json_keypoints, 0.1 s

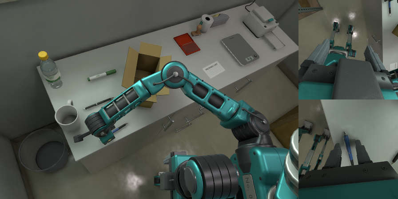R 518 -257 20, -13 -11 -99, 60 -80 0, 38. L 344 -48 355, 0 0 -100, 0 -100 0, 94. Camera 489 -23 851, -17 -44 -88, -98 0 18
{"right": {"points": [534.6, -243.9, 138.5, 501.0, -233.1, 20.1, 535.8, -280.1, 20.4]}, "left": {"points": [343.5, -48.1, 475.5, 343.7, -105.2, 355.5, 343.6, 8.8, 355.4]}}

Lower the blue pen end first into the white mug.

{"right": {"points": [534.5, -243.8, 133.5, 500.9, -233.1, 15.1, 535.8, -280.0, 15.4]}, "left": {"points": [343.6, -48.0, 475.2, 343.8, -105.0, 355.3, 343.6, 9.0, 355.2]}}
